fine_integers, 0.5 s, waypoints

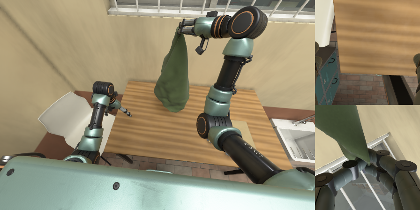R 648 -38 617, 67 66 -35, -48 74 47, 0, tips 0 -10 146, 12 3 147, -12 3 147. L 456 293 200, 0 0 -100, 0 -100 0, 126, tips 0 75 145, 12 -74 147, -12 -74 147. Base. Camera 126 8 831, 56 6 -83, 10 -99 0
64820,-3839,61692,-2503,20169,8543,0,0,-979,14559,1151,280,14720,-1151,284,14735,45572,29305,20044,31400,-3,-14,12610,0,7515,14544,1152,-7409,14653,-1151,-7409,14653,0,0,0

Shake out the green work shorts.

64820,-3839,62292,-2508,20109,8560,31,0,1436,13249,1152,-1692,13680,-1151,-1692,13682,45514,29292,20063,31400,-4,-8,12610,0,7515,14544,1151,-7410,14652,-1152,-7410,14652,45,32,3
